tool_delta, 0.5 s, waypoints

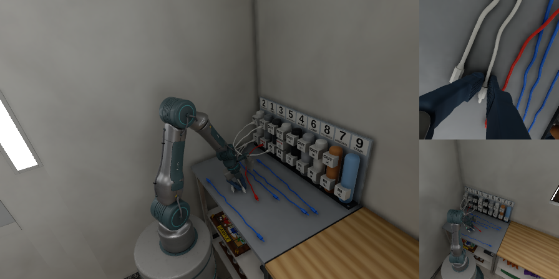R 68 855 1008, 29 95 7, 93 -30 22, 12. Base. Camera 867, -6 48 88, 99 13 0

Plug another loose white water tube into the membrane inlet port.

R488508479500500499498 B500500500
